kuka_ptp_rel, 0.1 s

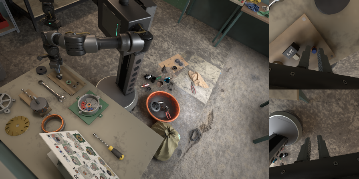R joints 114 48 -123 128 -69 4 -50, 418 -323 122, 0 0 -100, 60 -80 0, 18. L joints 94 -12 -116 72 -65 12 -36, 519 -51 34, 0 -1 -100, -52 -85 1, 20. Torso joints 725. Base. Camera 646 783 973, -45 -37 -81, -80 58 18

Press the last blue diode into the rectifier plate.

; hold
